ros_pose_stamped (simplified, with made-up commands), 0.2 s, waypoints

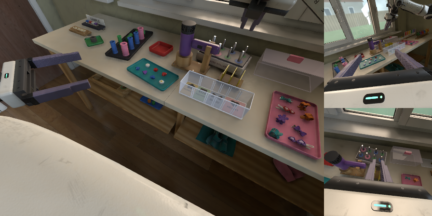R 696 -10 241, 73 -5 -69, -10 -99 -3, 18. L 339 391 179, 81 -59 -7, -59 -80 -6, 128. Base. Head 25 52. Camera 138 33 423, 56 27 -78, 43 -90 0
right_pose: {position: {x: 0.6956, y: -0.0100, z: 0.2414}, orientation: {x: 0.917, y: -0.050, z: 0.397, w: 0.004}}
right_gripper: {position: 0.0176}
left_pose: {position: {x: 0.3391, y: 0.3912, z: 0.1788}, orientation: {x: 0.688, y: -0.248, z: 0.654, w: 0.191}}
left_gripper: {position: 0.1280}
base: {forward: 0.0000, left: 0.0000, turn_left: 0.000}
head: {pan: 0.444, tilt: 0.902}

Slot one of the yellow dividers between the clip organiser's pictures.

right_pose: {position: {x: 0.7059, y: -0.0058, z: 0.1887}, orientation: {x: 0.919, y: -0.076, z: 0.386, w: 0.025}}
left_pose: {position: {x: 0.3391, y: 0.3910, z: 0.1793}, orientation: {x: 0.688, y: -0.248, z: 0.655, w: 0.191}}
base: {forward: 0.0002, left: 0.0000, turn_left: 0.000}
